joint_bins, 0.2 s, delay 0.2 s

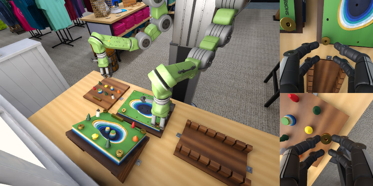R joints 31 -21 70 64 121 147 -120, 414 -399 89, 0 0 -100, -87 -49 0, 21, tips 18 -19 147, 18 18 147, -18 11 145, -18 -12 145. L joints -10 17 42 52 121 146 139, 583 104 110, -1 1 -100, -99 -13 1, 31, tips 18 24 146, 18 -24 147, -18 -23 147, -18 24 147. Torso joints 753. Base. Camera 873 235 622, -55 -44 -71, -54 83 -10

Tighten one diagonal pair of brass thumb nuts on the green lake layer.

102 105 141 135 133 121 87 14 128 127 129 128 129 128 128 129 128 128 127 128 128 129 127 128 129 127 129 64 128 128 128 128 128 128 128 128 128 128 128 128 128 128 128 128
